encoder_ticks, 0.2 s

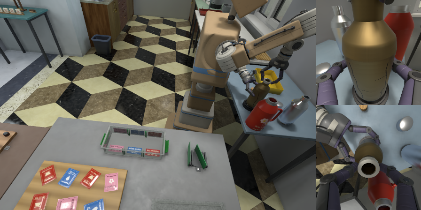R joints 133 2 -116 104 -56 35 -147, 341 -76 1009, -1 0 -100, 94 -34 0, 38, tips 0 -27 146, 0 28 146. L joints -7 2 -33 117 -25 -33 95, 342 -73 900, 56 -79 -25, -82 -57 0, 79, tips 0 51 146, 0 -45 146. Torso joints 483. Base. Camera -146 -1025 1552, -14 69 -71, 97 25 6
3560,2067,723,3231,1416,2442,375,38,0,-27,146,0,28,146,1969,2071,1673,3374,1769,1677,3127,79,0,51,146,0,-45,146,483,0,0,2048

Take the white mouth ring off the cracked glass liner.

3569,2067,727,3224,1411,2455,371,23,0,-1,136,0,-10,129,1969,2072,1674,3372,1769,1678,3127,64,0,17,141,0,3,132,483,0,0,2048
